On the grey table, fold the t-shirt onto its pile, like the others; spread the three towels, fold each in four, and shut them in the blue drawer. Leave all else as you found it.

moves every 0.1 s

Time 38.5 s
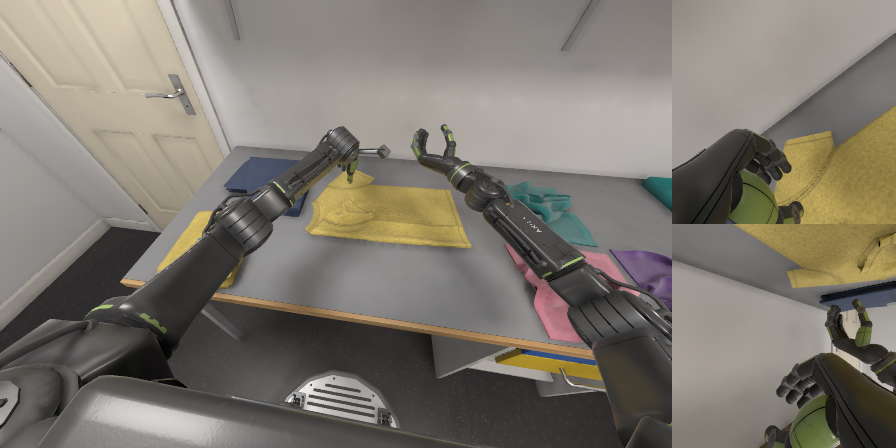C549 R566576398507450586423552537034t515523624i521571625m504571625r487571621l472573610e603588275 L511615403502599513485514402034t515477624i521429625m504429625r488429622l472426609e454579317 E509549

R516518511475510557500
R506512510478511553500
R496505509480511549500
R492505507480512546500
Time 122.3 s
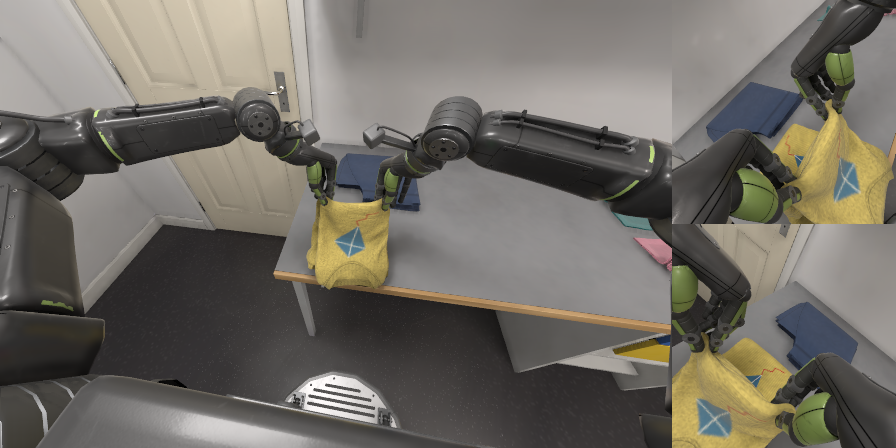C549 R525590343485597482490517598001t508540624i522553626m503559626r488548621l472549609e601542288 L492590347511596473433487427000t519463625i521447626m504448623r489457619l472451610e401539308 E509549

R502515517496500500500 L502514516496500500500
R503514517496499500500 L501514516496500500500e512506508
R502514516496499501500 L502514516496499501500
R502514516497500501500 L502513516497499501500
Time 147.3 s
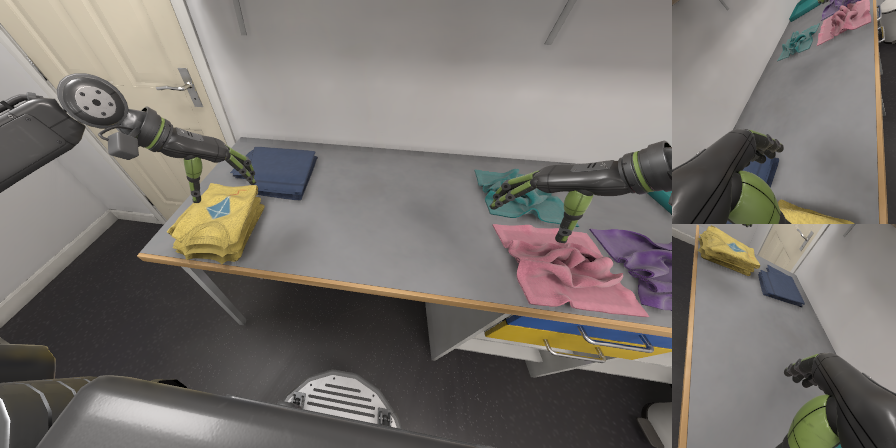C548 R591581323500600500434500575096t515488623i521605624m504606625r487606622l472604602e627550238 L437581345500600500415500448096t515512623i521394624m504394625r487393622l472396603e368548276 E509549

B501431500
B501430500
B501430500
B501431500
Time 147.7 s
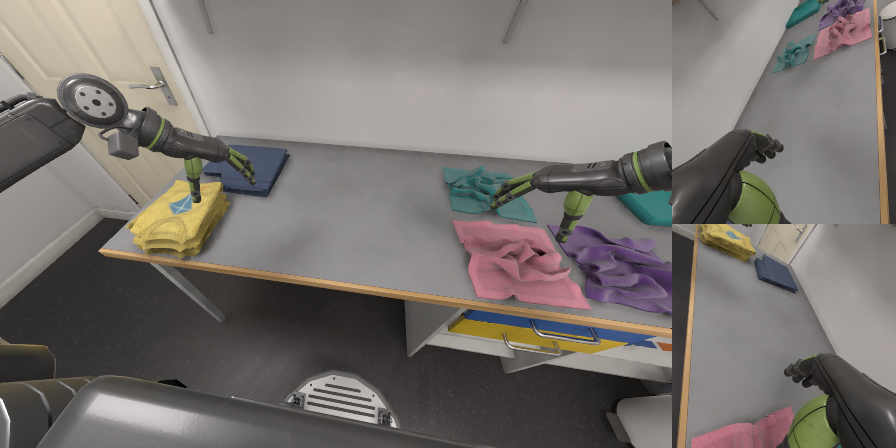C548 R591581323500600500434500575096t515488623i521605624m504606625r487606622l472604602e627550238 L437581345500600500415500448096t515512623i521394624m504394625r487393622l472396603e368548276 E509549

B501432501
B501433500
B501434500
B501435500
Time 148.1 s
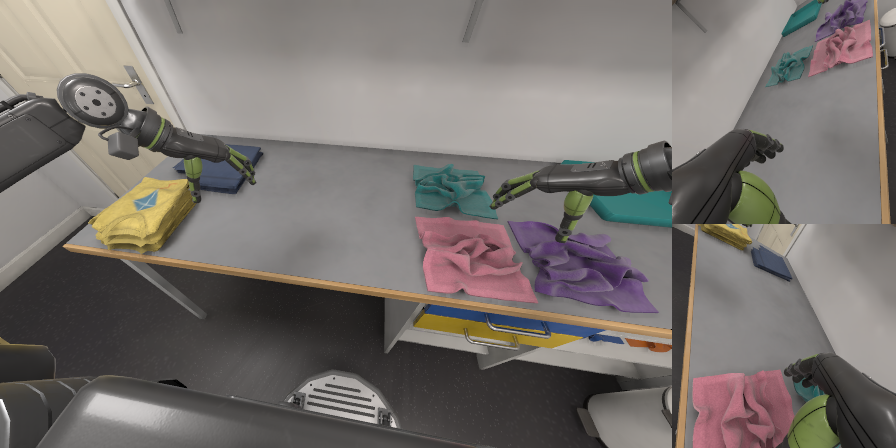C548 R591581323500600500434500575096t515488623i521605624m504606625r487606622l472604602e628550238 L437581345500600500415500448096t515512623i521394624m504394625r487393622l472396603e368548276 E509549

B501437501
B501439500
B501442500
B501444500
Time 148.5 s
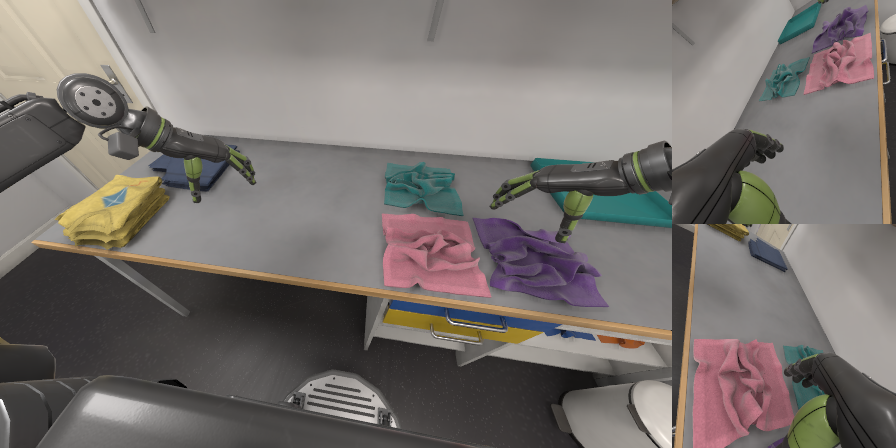C548 R590581323500600500434500575096t515488623i521605624m504606625r487606622l472604602e628550238 L437581345500600500415500448096t515512623i521394624m504394625r487393622l472396603e368548276 E509549

B500447500
B500449500
B501453500
B501456501
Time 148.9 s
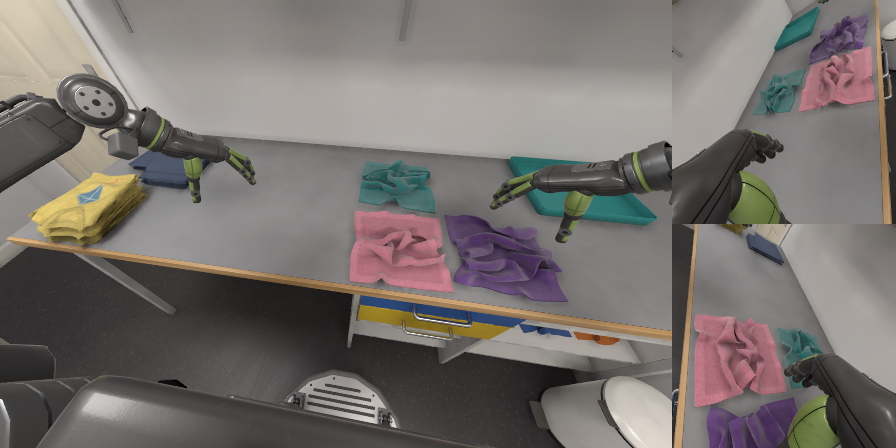C548 R590581323500600500434499575096t515488623i521605624m504606625r487606622l472604602e628550238 L437581345500600500415500448096t515512623i521394624m504394625r487393622l472396603e369548276 E509549

R498499500 B501460500
B500463500
B500467500
B500471501
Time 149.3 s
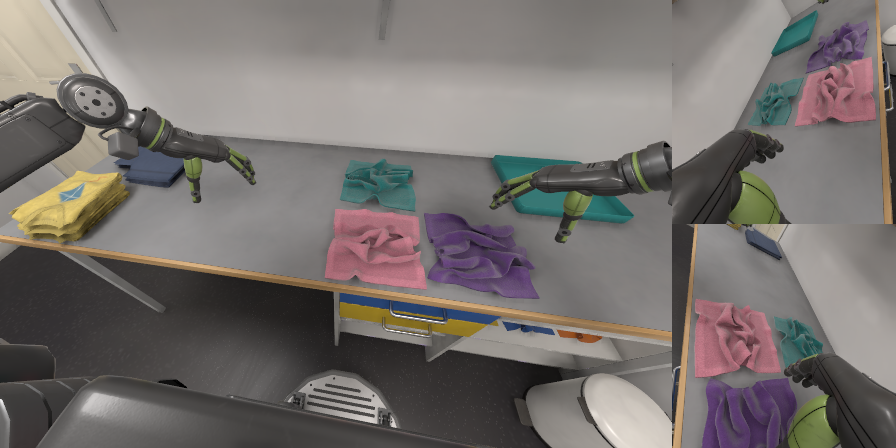C548 R590581323500600500434500575096t515488623i521605624m504606625r487606622l472604602e629550237 L437581345500600500415500448096t515512623i521394624m504394625r487393622l472396603e370548276 E509549

B501476500
B501480500
B500484500
B500488500
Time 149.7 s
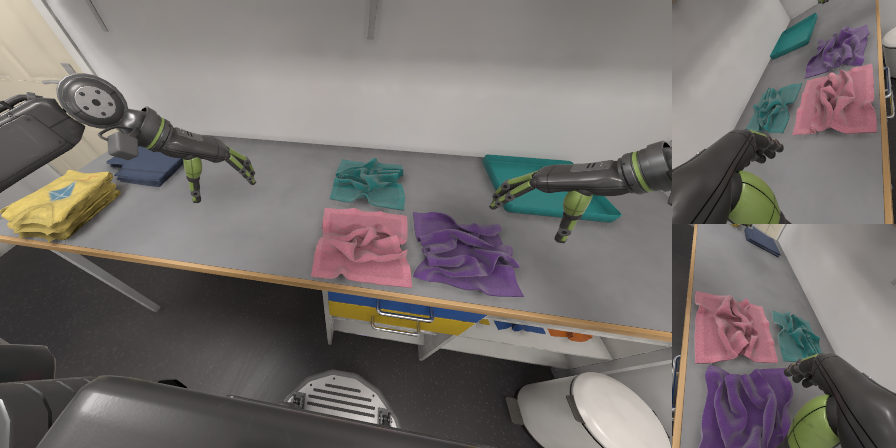C549 R590581323500600500434500575096t515488623i521605624m504606625r487606622l472604602e630550237 L437581345500600500415500448096t515512623i521394624m504394625r487393622l472396603e371548276 E509549

B500492500
hold
hold
hold
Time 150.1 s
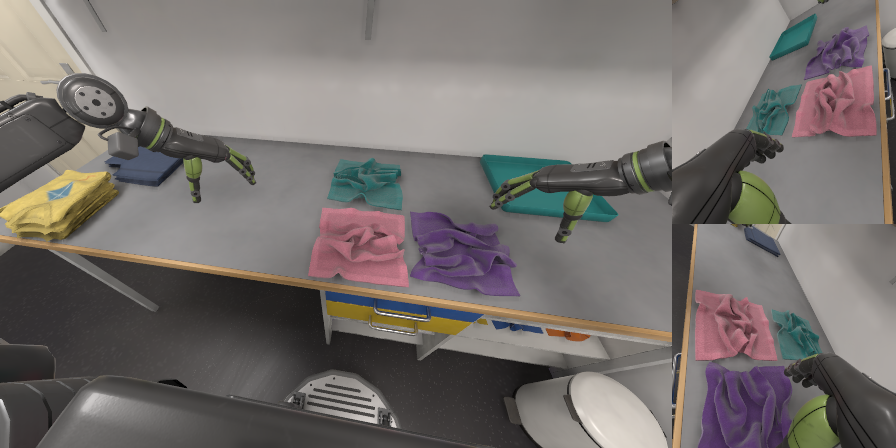C548 R590581323500600500434500575096t515488623i521605624m504606625r487606622l472604602e631550237 L437581345500600500415500448096t515512623i521394624m504394625r487393622l472396603e372548276 E509549

hold
hold
hold
hold
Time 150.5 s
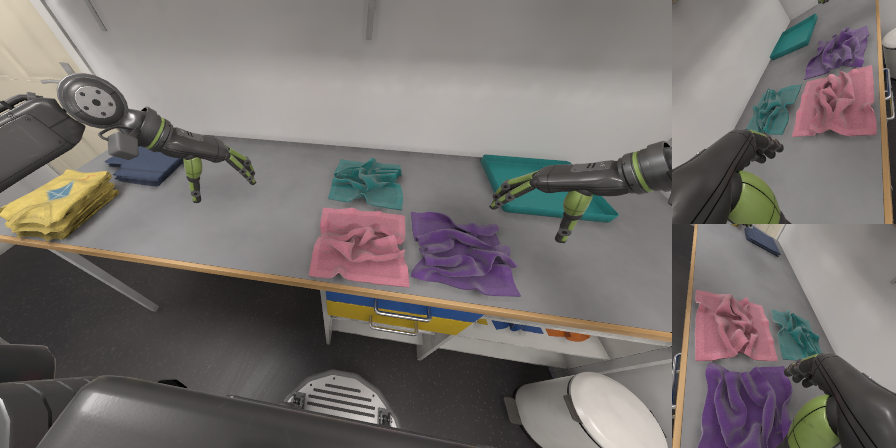C548 R590581323500600500434500575096t515488623i521605624m504606625r487606622l472604602e631550237 L437581345500600500415500448096t515512623i521394624m504394625r487393622l472396603e372548276 E509549

hold
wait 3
E492500
E477500
E464500
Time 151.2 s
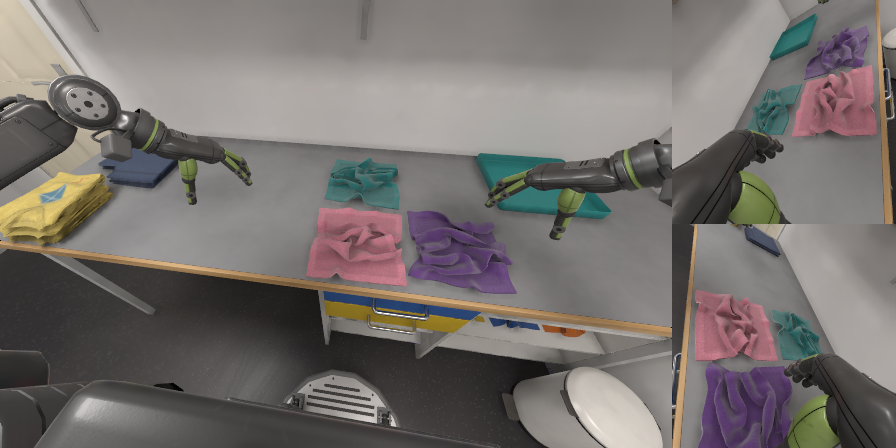C548 R587581326500600500431500573096t515488623i521605624m504606625r487606622l472604602e631550242 L433581343500600500417500445096t515512623i521394624m504394625r487393622l472396603e370548272 E507549

E466500
hold
hold
hold
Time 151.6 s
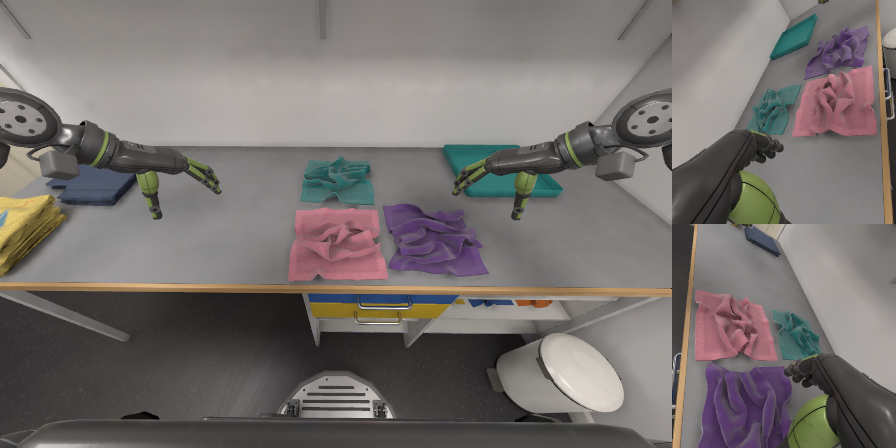C548 R576581335500600500423500564096t515488623i521605624m504606625r487606622l472604602e629550257 L421581335500600500424500436096t515512623i521394624m504394625r487393622l472396603e366548257 E500549

hold
hold
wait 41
R492502508500502500500t500510501i500486501m500489500r500490500l501492504 L507502509500498500500t500485501i500515501m500511500r500511500l500508504
R484506518500504500500t500511501i500484501m500488500r500488500l501491505 L515506519500496500500t500483501i500517501m500512500r500512500l500509505
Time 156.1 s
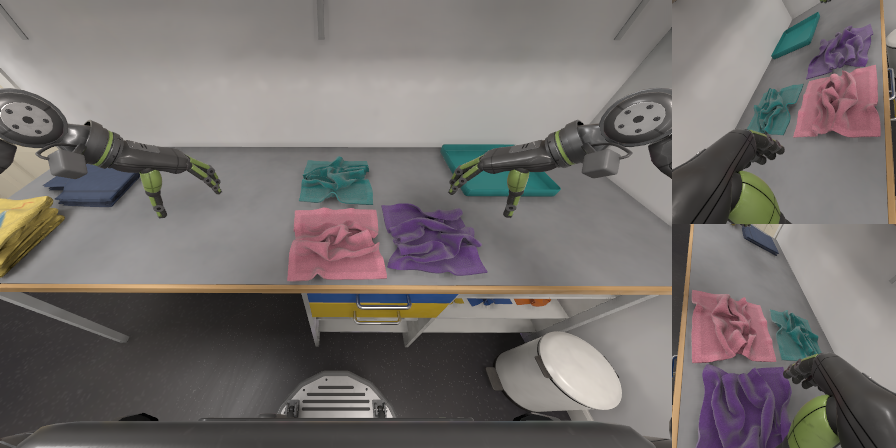C548 R573582338500600500424500565090t515493624i521597626m504600625r487601622l472600604e628550260 L423582338500600500425500434089t515505624i521403625m504399625r487399622l472401605e367548258 E500549

R481509524500505500500t500515501i500487500m500488500r500489500 L520509525500495500500i500514501m500512500r500511500l500510505
R480510525500506500500t500512500i500489500m500488500r500489500l500492503 L521510526500495500500t500488500i500512500m500512500r500511500l500511503
R478510525500506500500t500512500i500488500m500488500r500489500l500489503 L522510526500495500500t500486500i500513500m500512500r500511500l500511502
R477511526501506500500t500512500i500487500m500488500r500489500l500487502 L522510527501494500500t500486500i500511500m500512500r500511500l500512500
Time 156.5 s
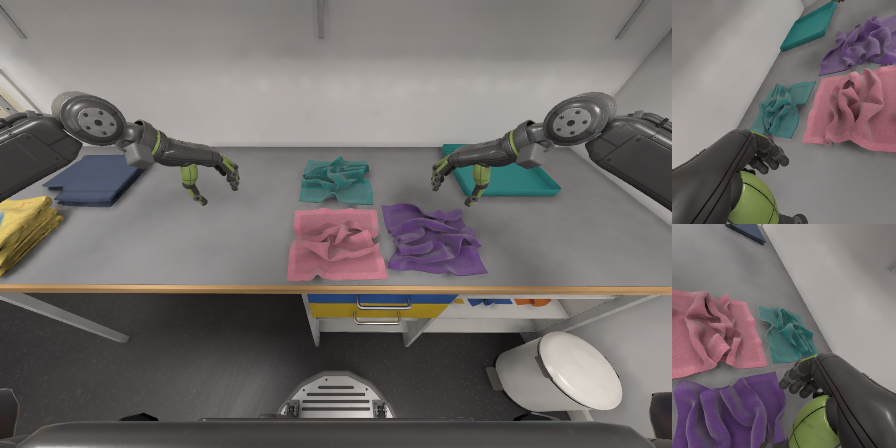C549 R564587349500600500430500572059t515509624i521581625m504585625r487586622l473585610e624550270 L432586349500600500431500428055t515487624i521420625m504415625r487414622l473416610e372547270 E500549

R476512527501507500500t500512500i500490500m500488500r500488500l499491500 L523511528501493500500t500490500i500505500m500512500r500512500l500507499
R476512528500507500500t500510500i500495500m500490500r500489500 L524513529500493500500t500498500i500505500m500510500r500511500l500502499e518498529
R476513528500507500500t500502500i500497500m500495500r500495500l500496499 L524513530500493500500t500498500i500504500m500505500r500505500l500504500e520498529
R476514528501508500500t500502500m500497500r500496500 L524513530501492500500t500501500i500501500m500500499r500504500e522501529
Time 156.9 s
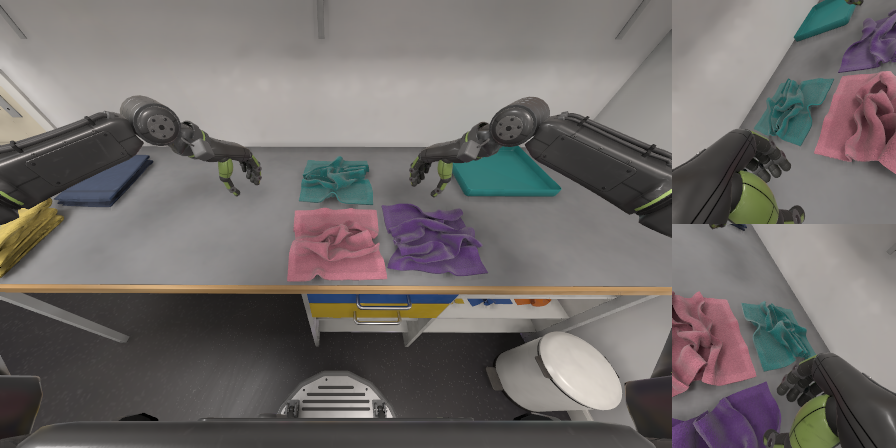C549 R553593362500600499439500579041t515518624i521574625m504575625r487576622l473577609e616552283 L443593363500600499439499421041t515481624i521426625m504425625r488424622l472423609e380547283 E500549

R476515527501508500500t500502500i500497500 L523515529501492500500t501490498i500505499m500502499l500503500e523501527
R477516525501508500500t501512498i500493499m500496499l500499500e477502525 L522516527501492500500t500498500i500501500m500502500e524504526
R478515524501509500500t500504500i500498500m500498500 L521515526501492500500t501492499i500506499m500503500e526505526
R480515523501509500500t500499500i500502500m500501500 L521516525500492500500t500503501i500499501m500499501
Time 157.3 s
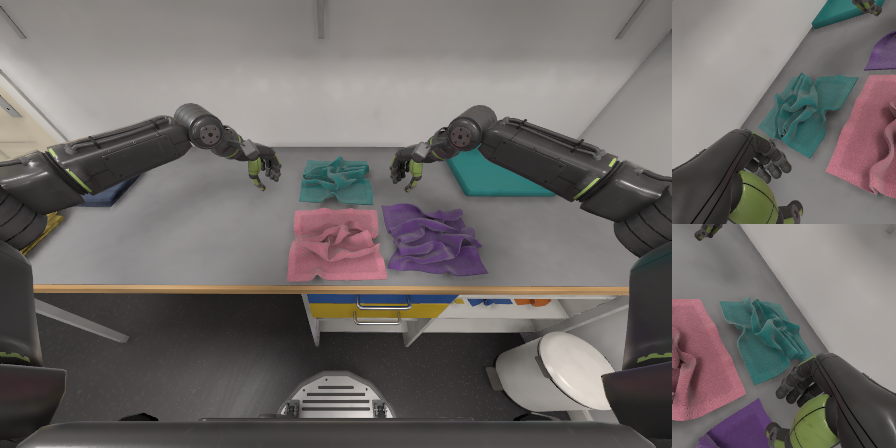C549 R543600374500600500449500586030t515525624i521569625m504572625r487574622l473576609e606552293 L452600375500600500449499414032t516475624i521430625m504427625r488426622l472424609e390548294 E500549

R481518521500507500500m500502501 L519517523500493500500i500498500m500500501
R482517520500506500500m500501500 L518517522501494500500
R483517519501505500500i500501500 L516517521501495500500m500501500
R484517518501504500500 L515517519501496500500
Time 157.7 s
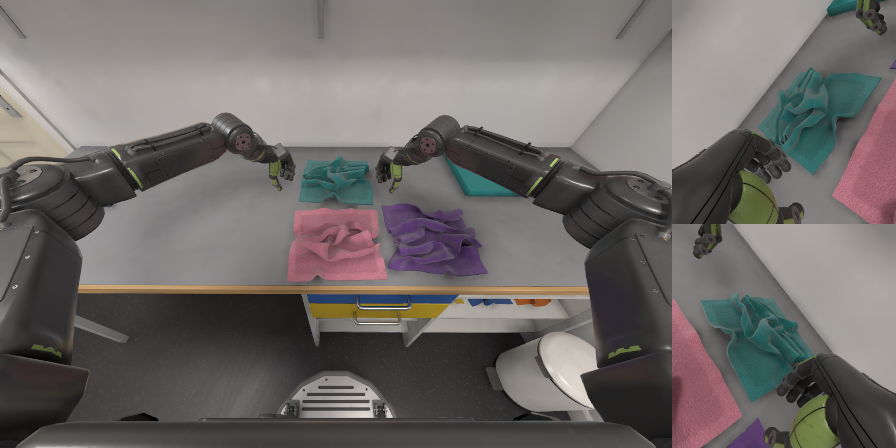C549 R536608383500600500457500590037t515521624i521573625m504573625r487573622l473576609e595556301 L460608385500600499457499410037t515479624i521427625m504427626r488426622l472424609e402552302 E500549

R485518516500504500500 L515517518501496500500
R486517515500504500500 L514517516500496500500
R488516513501504500500 L512516515500496500500
R489516512501504500500 L511516513501497500500
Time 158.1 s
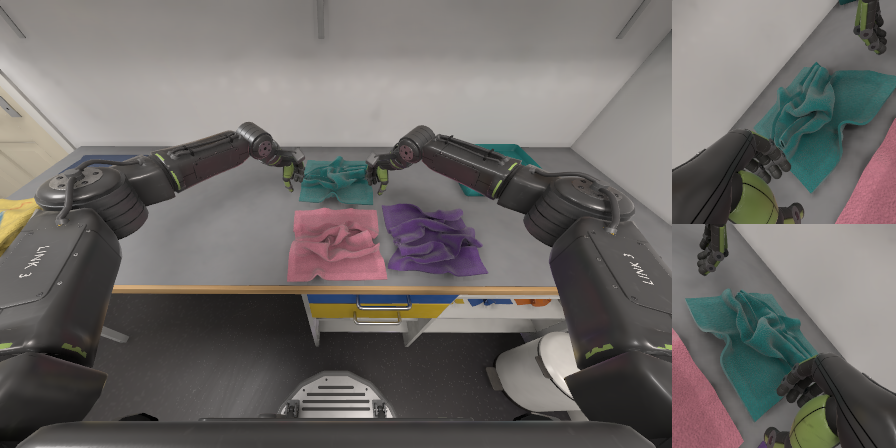C549 R530617390500600500463500593037t515521624i521573625m504573625r487573622l473576609e585560306 L466616393500600499462499408037t515479624i521427625m504427625r488426622l472424609e412556307 E500549

R490515510501503500500 L510515512501497500500
R491514509501503500500 L509515510501497500500
R492513508500503500500 L508513509501497500500
R493512506500503500500 L506513507500497500500
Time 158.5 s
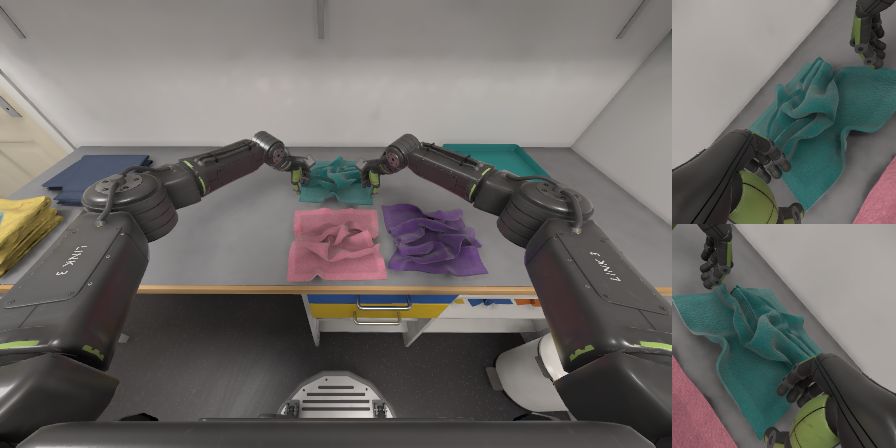C549 R526623395500600500467500594037t515521624i521573625m504573625r487573622l473576609e577564309 L470623398500600500466500406037t515479624i521427625m504427625r488426622l472424609e421561310 E500549

R494512504501503500500 L505511506500497500500
R496510503501502500500 L504510504
R498505501500501500500 L503505501501499500500
R499501499
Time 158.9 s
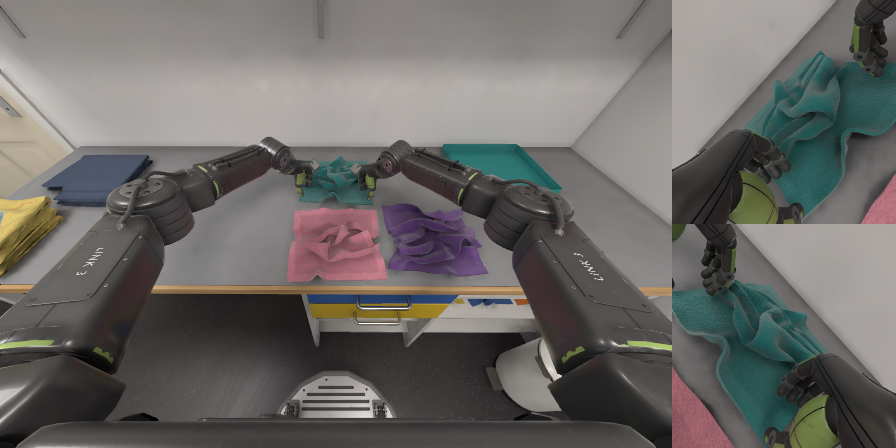C549 R524627396500600500469500595037t515521624i521573625m504573625r487573622l473576609e573566309 L471627400500600500468500405037t515479624i521427625m504427625r488426622l472424609e426563311 E500549

hold
hold
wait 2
R500501500 L499501499
R500504501 L499504500
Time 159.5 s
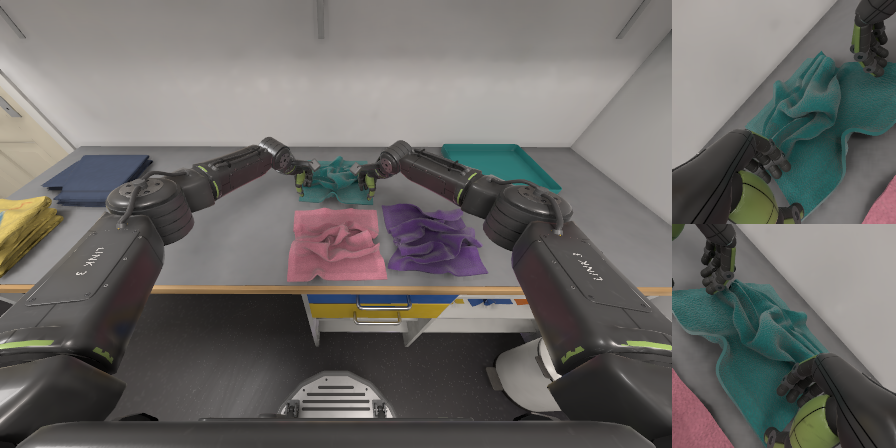C549 R525628396500600500469500595037t515521624i521573625m504573625r487573622l473576609e573566310 L471627400500600500468500405037t515479624i521427625m504427625r488426622l472424609e426564311 E500549

R500506501e493502501 L500506500
R501506501e493501502 L500507500
R501506501 L500507500
R501507501 L500506500
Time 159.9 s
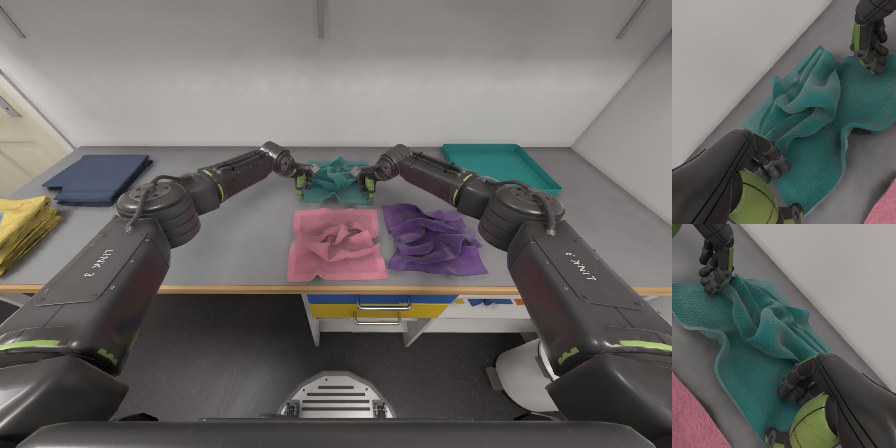C549 R525631397500600500469500595037t515521624i521573625m504573625r487573622l473576609e571567310 L471631401500600500468500405037t515479624i521427625m504427625r488426622l472424609e428566311 E500549

R501506501 L500505500
R500504500 L499505499
hold
R500501499 L500500498
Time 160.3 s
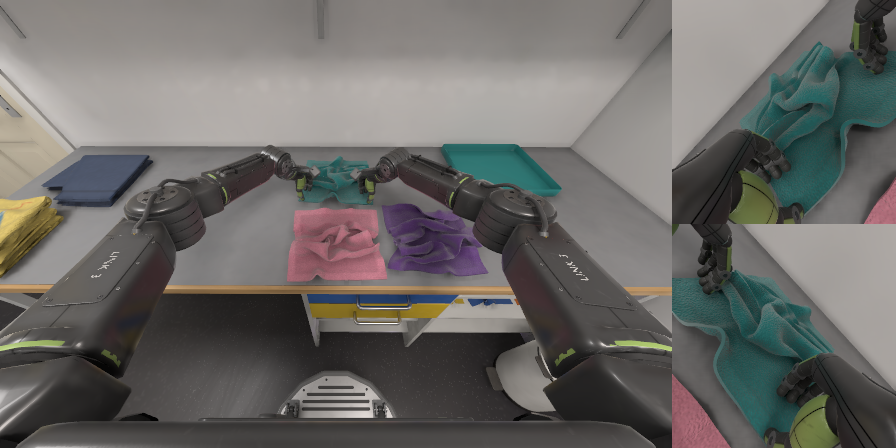C549 R525633398500600500469500595037t515520624i521572625m504572625r487573622l473576609e569568310 L471633401500600500468500405037t515479624i521427625m504427625r488427622l472424609e430567311 E500549

hold
L500500499m500499500
Ri500501501m500502501 Lt499501500
hold
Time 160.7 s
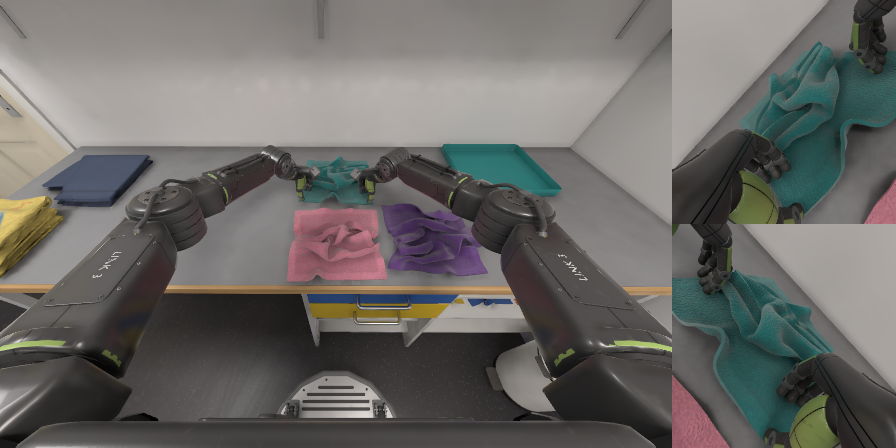C549 R525633399500600500469500595037t515520624i521572626m504572625r487573622l473576609e569569310 L471633401500600500468500405037t515479624i521427625m504427625r488427622l472424609e430567312 E500549

Rt500505500i500496500m500496500r500494500l500496500 Lt500496500i500504500m500504500r500506500l500505500
R500502499i500494500 L500501499t500495500m500505500
R500502500t500505500i500494500m500495500r500494500l500496500 L500501500i500504500r500506500l500505500
R500502499t500505500i500494500m500495500r500494500l500496500 L501501500t500495500i500504500m500505500r500506500l500505500
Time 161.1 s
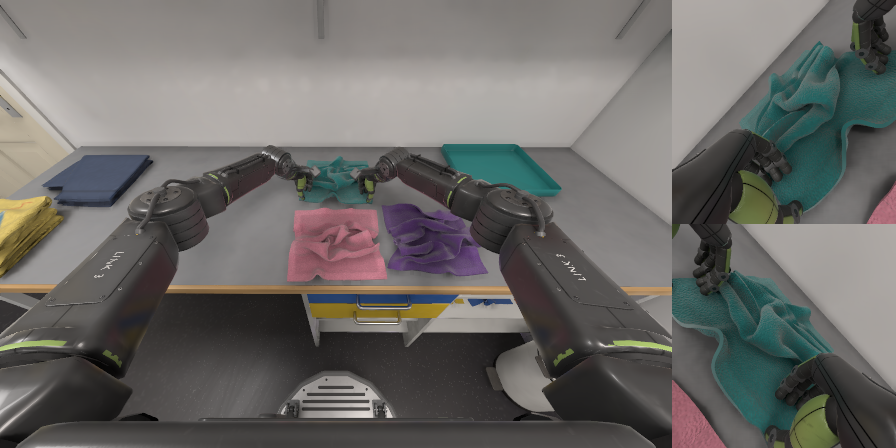C549 R525633399500600500469500595030t515523624i521568626m504568625r487567622l473572609e568569311 L471633402500600500468500405030t515476624i521431625m504431625r488433622l472430609e431568312 E500549

R500502499t500505500i500493499m500496500r500494500l500495500 L501501500t500495500i500504500m500505500r500506500l500505500
R500503500t500505500i500493499m500495500r500494500l500495500 L500501500t500495500i500504500m500505500r500506500l500505500
R500503500t500505500i500493500m500495500r500494500l500495500 L500501500t500494500i500504500m500505500r500506500l500505500
R500502499t500506500i500495500m500495500r500494500l500495500 L500501500t500494500i500504500m500505500r500506500l500505500
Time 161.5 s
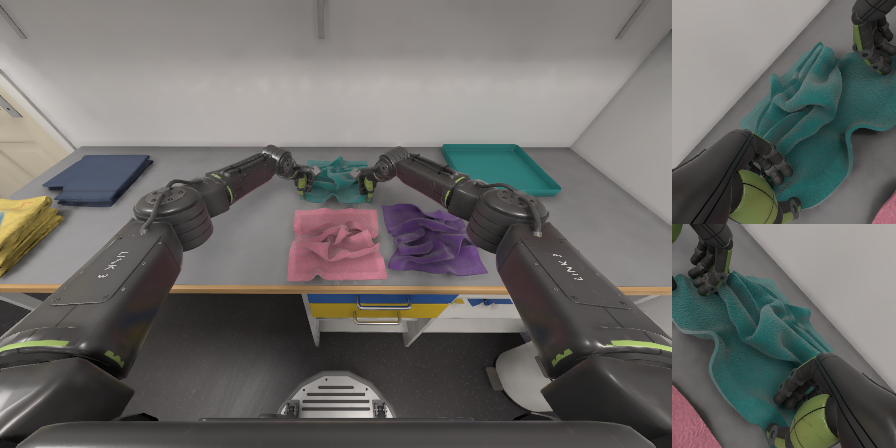C549 R525633400500600500469500595020t515526625i521560626m504563625r487559622l472565609e567569311 L471633403500600500468500405021t515472625i521435625m504437626r488441622l472436609e432568312 E500549

R500503499t500507500i500495500m500495500r500494500l500494500 L500501500t500494500i500505500m500505500r500506500l500505500
R500503499t500507499i500493499m500495500r500494499l500494500 Lt500493500i500505500m500506500r500506499l500505500
Rt500508499m500495500r500494499l500494500 Lt500493499i500505500m500506499r500506499l500505500
Rt500503499i500494500m500495500r500494500l500494500 Lt500493499i500505500m500506499r500506500l500505500
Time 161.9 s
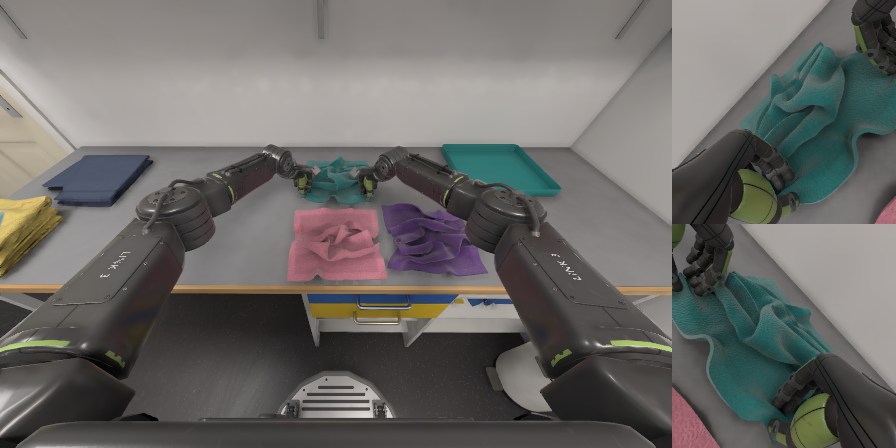C549 R524633400500600500469500595009t515531625i521554625m504557625r487552621l472558610e566569311 L471633403500600500468500405009t515465625i521440626m504443625r487448621l472443609e433568312 E500549

Ri500495500m500495500r500495500l500494500 Lt500493500i500505500m500506500r500505500l501505500
Ri500494499m500495500r500496500l500494500 L500501498t500494500i500506500m500505500r500504500l501505500
Ri500494499m500495500l501494500 Lt500494500i500506500m500505500l500505500
Rm500494500 Lt501491499i500507499m500507499l500505500
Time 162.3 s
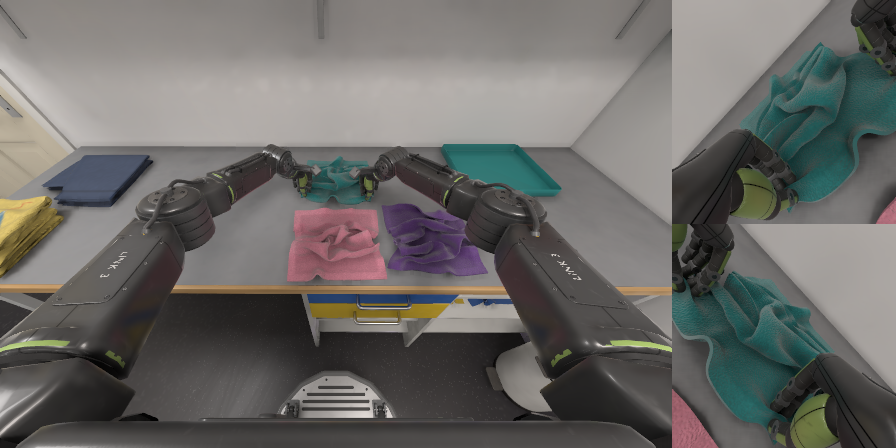C549 R524633400500600500469500595006t515530625i522550625m504552626r487547622l472551610e566569311 L472633403500600501468501405003t514463626i521444627m504446627r487453622l472449609e433568312 E500549

Rm500494500 Lt501495499i500508498m500507499
Rt501513497i499495498m501497498 Lt501494498m500503498
Rt503530489i498486493m501493495 Lt502476491i499513495m501508495
Rt506545478i497478488m501489492 Lt505460481i498521491m501512493
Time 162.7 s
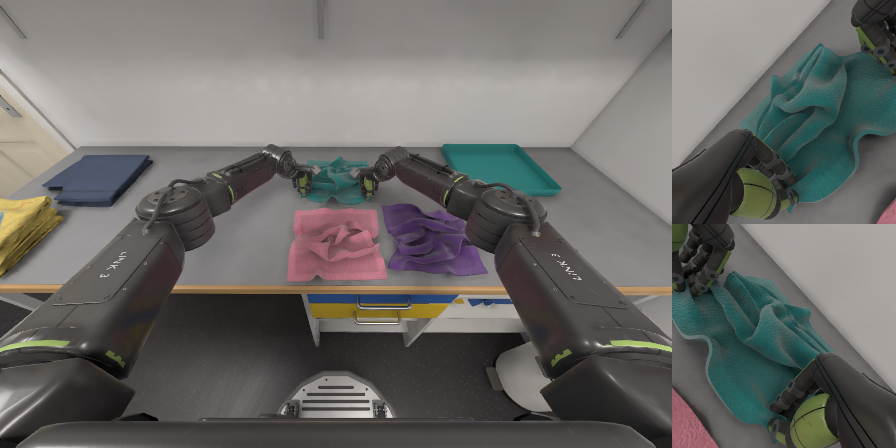C549 R524633400500600500469500595002t515532624i521549625m504550625r487547622l473549610e566569311 L472633403500600501468501405001t514463626i522446626m503447626r487453622l472451609e433568312 E500549

Rt506547474i497476486m501487492 Lt507449470i497528486m502516492
R500502498t506545475i497474486m500487493
hold
Rt506545475m500486493
R501501498 L499501498
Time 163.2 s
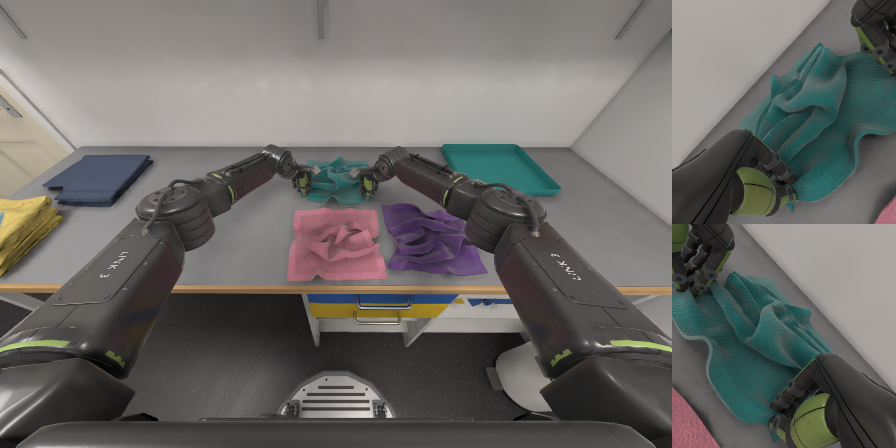C549 R524633400500600500469500595001t515533624i522549625m504550626r487547622l473549610e566569311 L472633403500600501468501405000t514460625i521446627m501448626r487453622l472451609e433568312 E500549

R502495498t506546474m501485492 L498495498
R503488499 L497487498e495491501
R504480499 L497479498i497529485e494486503
R503475497 L497474497t507453471
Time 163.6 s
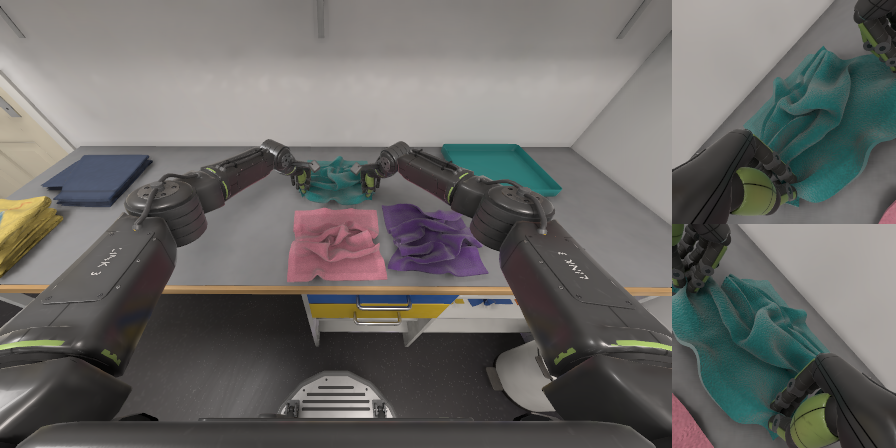C549 R525629400500600500469500595001t516534624i522550625m505550626r487547622l473549610e569566310 L471629402500600500468500405000t515459625i521445627m501448627r487453621l472451609e430564311 E500549

R504473496501500500500 L497472496
R503472498502501501500 L496471496501499499500
R503472498504502501500 L496471495504498499500
R503471497506502502500i496473485 L496471495506498498500
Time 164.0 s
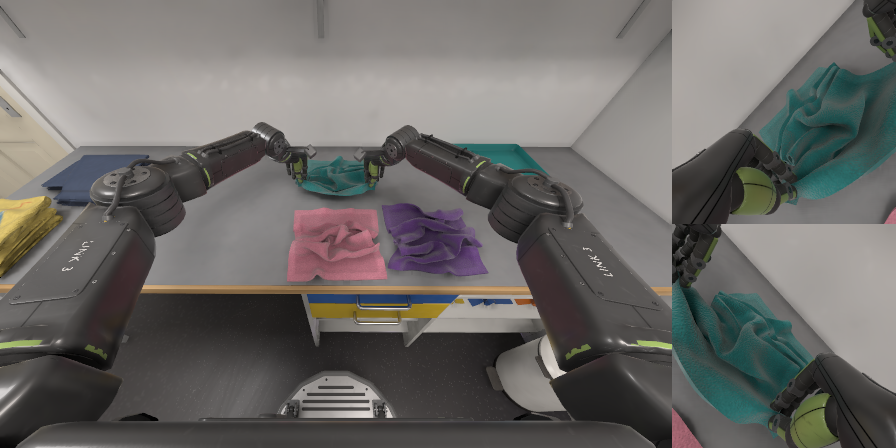C549 R527617400499600504471496596001t516534624i522550625m505550626r487547622l473549610e574561310 L469617402501600503470503405000t515458625i522445627m501448626r487453621l472451609e423558311 E500549

R504471496507502502500e517487496 L497471494507498498500
R503472496507502502500e514487497 L498472493507497498500
R502474496506502502500e512490496 L498474493507497498500e485487496
R502477496506502502500e509493497 L498477494506498498500e488487494
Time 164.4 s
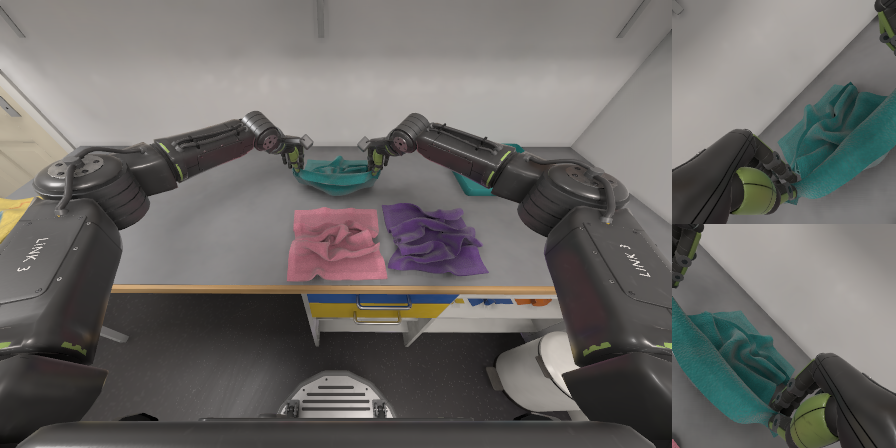C549 R528605399497599514474486596001t516534624i521550626m505551626r487547622l473549610e582556308 L468605400503599514474514405000t515458625i522445627m501448627r487453621l472451609e414551308 E500549

R502477497506502502500 L498478495505499498500e490491496
R502483497504501501500 L499483495504499499500e493496497
R501490498 L499489496e497498499
R500496498 Le500500500
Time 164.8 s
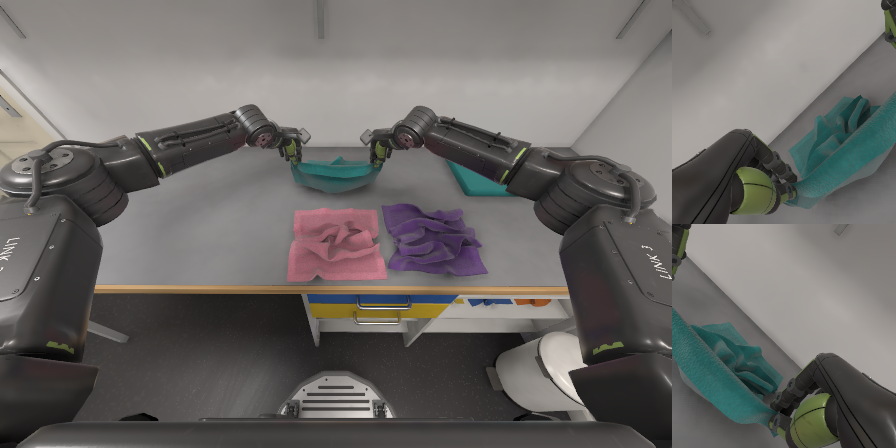C549 R529598399495598520476480595001t516534624i521550626m505551626r487547622l473549610e586553306 L468598399505598520476521405000t515458625i522445627m501448627r487453621l472451609e410548307 E500549

R500498499
hold
hold
R500499498501501500500
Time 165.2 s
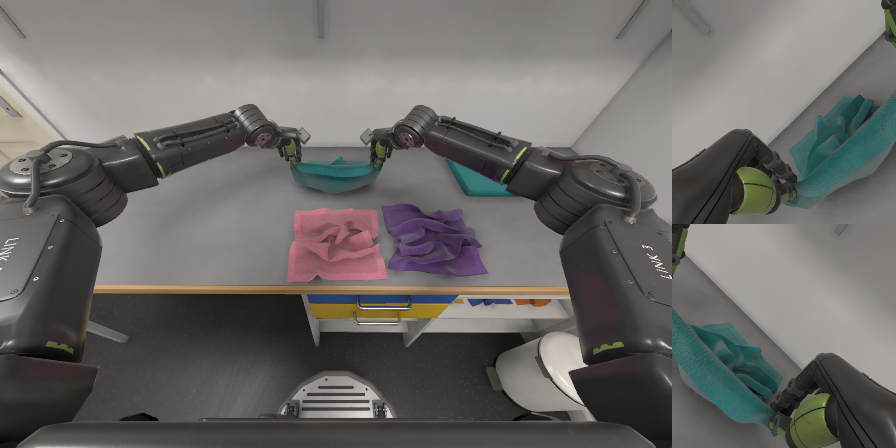C549 R529598399495598520476480595001t516534624i521550626m505551626r487547622l473549610e586553306 L467598399505598520476521405000t515458625i522445627m501448627r487453621l472451609e410548306 E500549

hold
R500499499500500500500
hold
hold
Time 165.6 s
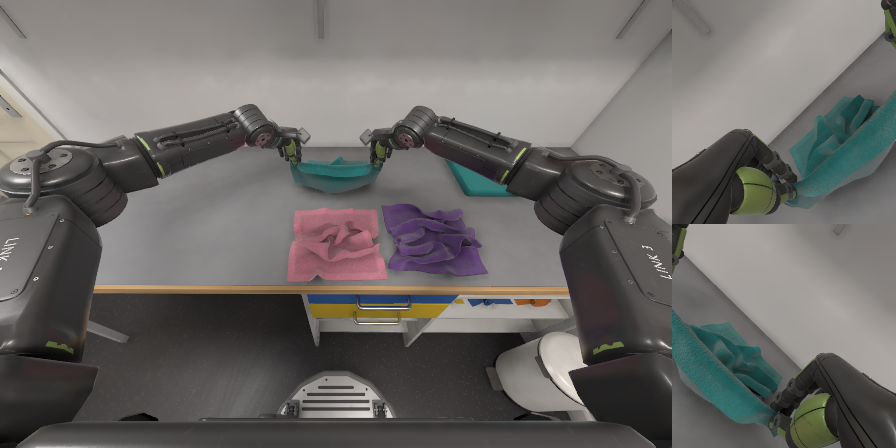C549 R529598399495598520477479595001t515534624i522550626m505551626r487547622l473549610e586553306 L467598399505598520476520405000t515458625i522445627m501448627r487453621l472451609e410548307 E500549

hold
R501489499502501500500 L500489499502499499500
R501479499504501501500 L500479500504498499500
R501473499505502501500 L499473500505498499500
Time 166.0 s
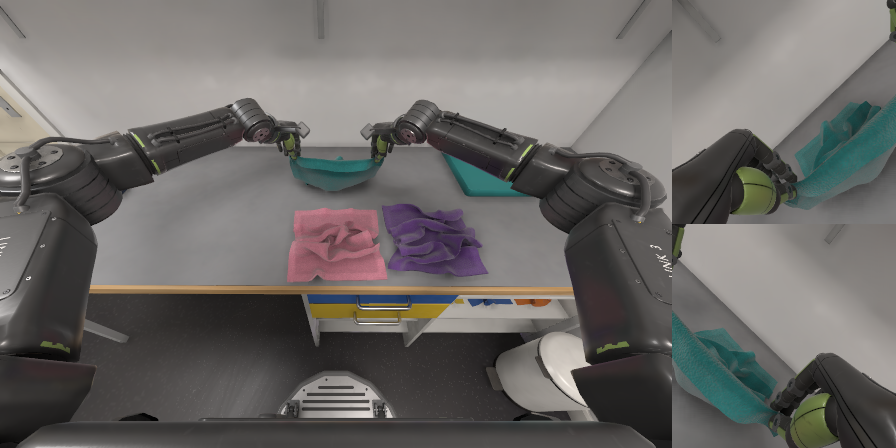C549 R529593399495597524478475594001t515534624i522550626m505551627r487547622l473549610e587552306 L467593399506597524478524406000t515458625i522445627m501448627r487453621l472451609e409547306 E500549

R501472499505502501500 L499472499505498499500
R501469500505502501500 L499469500505497499500e499488498
R501467501506503501500 L499468500506497499500e499487498
R501465500507503501500 L499465500507497499500e498488497
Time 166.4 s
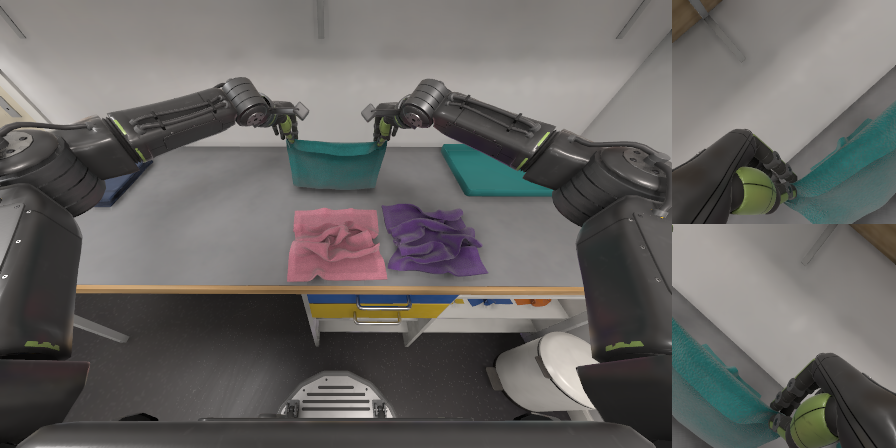C549 R529579400494594532482467593001t515535624i522550626m505551627r487547622l473549610e588548305 L467579400506594532482533407000t515457625i522445627m501448627r487453621l472451609e408542305 E500549

R501463500507503501500 L499463499507497499500e499487497
R501462499507503501500 L499462499507497499500
R501461499507503501500e500485498 L499461499507497499500
R501460500507502502500e499483498 L499460500507498499500
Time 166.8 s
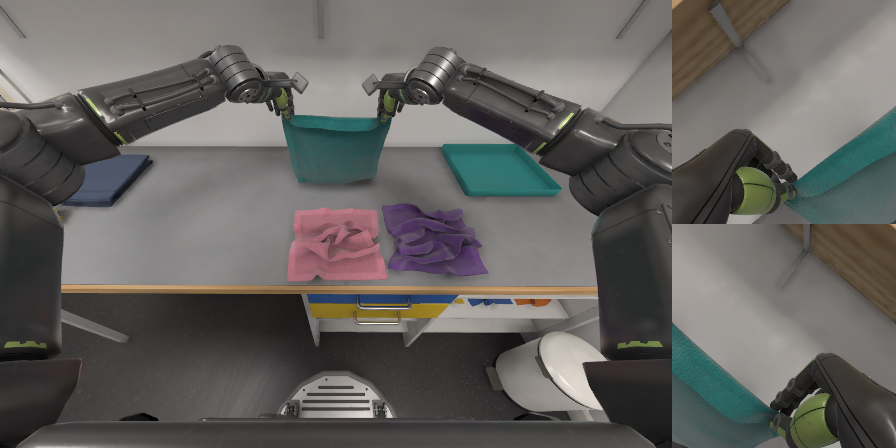C549 R529562401494590543487457589001t515535624i522551626m505551627r487547622l473549610e589542304 L467562401506590542487543411000t515457625i522444627m501448627r487453621l472451609e407536303 E500549

R501460500507502501500 L498460500507498499500
R501462499506502501500 L499461499507498499500
R501460499507502501500 L499460499507498499500
R501461499507501500500 L499462499506499499500e503485497
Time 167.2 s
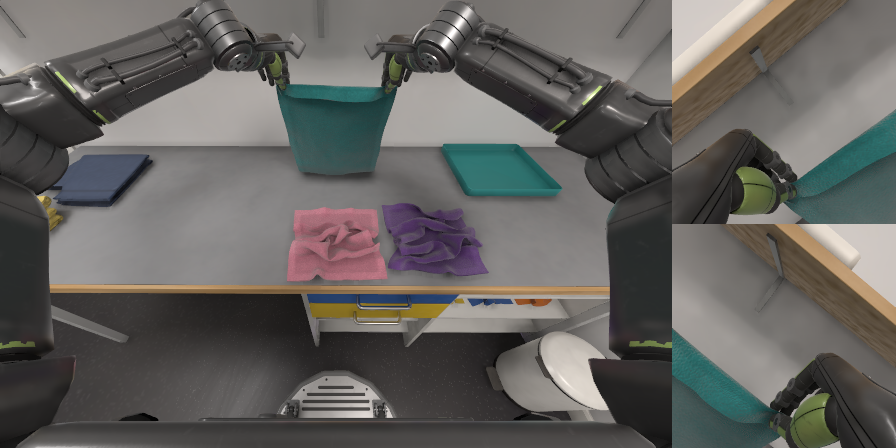C549 R530545402494585552490448585001t515535624i522551626m505551627r487547622l473549610e588536303 L466545402506585552490552415000t515457625i522444627m501448627r487453621l472451609e407531302 E500549

R501463499506501500500 L499462498506499499500
R501464499506501501500 L499464498506498500500
R501467498506501501500 L499467499506498500500
R502469498506502500500 L499469499506499499500
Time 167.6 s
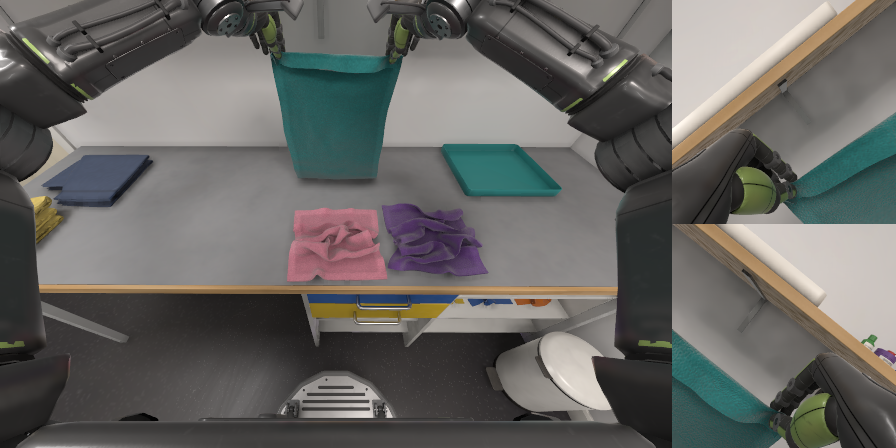C549 R530530402494580559492441580001t515535624i522551626m505551627r487547622l473549610e587531303 L466530402506581559492559420000t515457625i522444627m501448627r487453621l472451609e408525301 E500549

R501472499505502500500e495488498 L499472498505499499500
R501474499504501501500 L499474498504499500500
R501478498504501501500 L499477498504499500500
R501487498 L499487499
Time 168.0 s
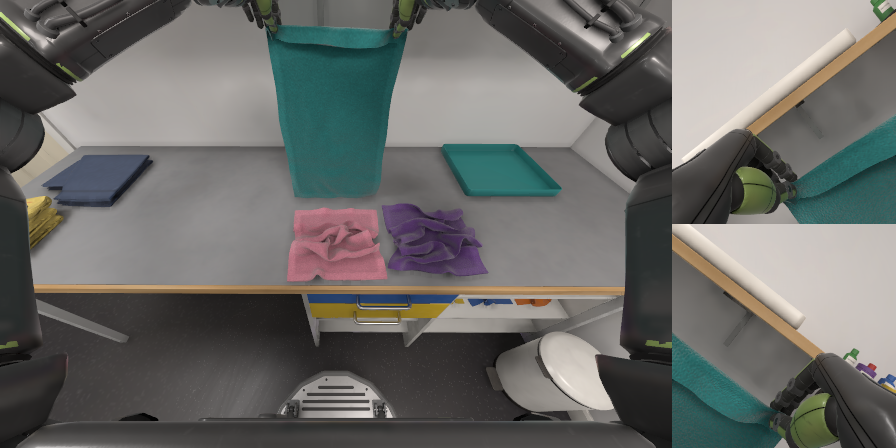C549 R530520402494577564494436576001t515535624i522551626m505551627r487547622l473549610e585526302 L466520402506577564493564423000t515457625i522444627m501448627r487453621l472451609e410522300 E500549

R501495499 L499495499
hold
hold
hold
